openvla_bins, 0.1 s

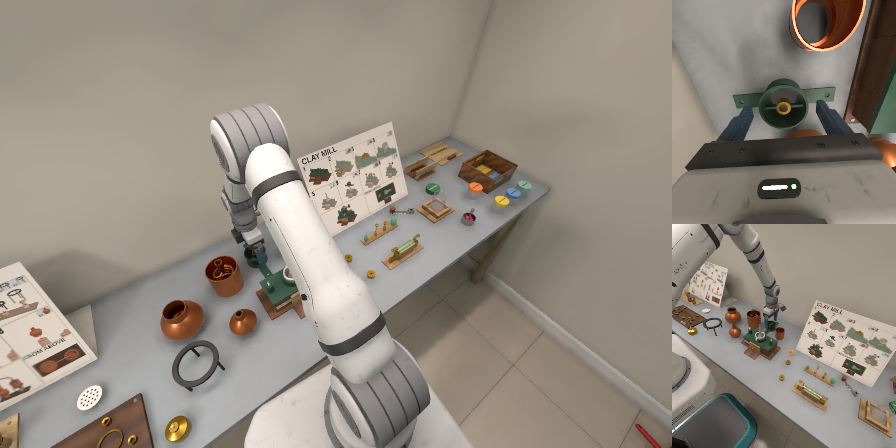R -265 86 932, -1 69 72, 61 58 -55, 91. Base. Camera 790, 0 -69 -73

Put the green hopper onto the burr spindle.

128 130 130 128 128 128 212 128 128 128
